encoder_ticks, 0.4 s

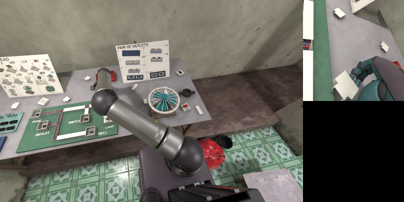R joints -50 76 -46 54 -100 -48 121, 633 404 873, -10 -6 -99, 60 79 -11, 30, tips 15 24 124, 24 73 125, 6 66 125, -10 43 55, -22 42 51. Torso joints 735. Base. Camera 12 142 1608, 54 -11 -84, -20 -98 0
1482,2917,1521,2660,914,1502,3429,30,15,24,124,24,73,125,6,66,125,-10,43,55,-22,42,51,735,0,0,2048

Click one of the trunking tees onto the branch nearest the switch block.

1481,2919,1520,2657,913,1502,3432,15,16,36,122,24,69,125,5,59,123,-10,43,55,-21,42,51,735,-1,16,2046
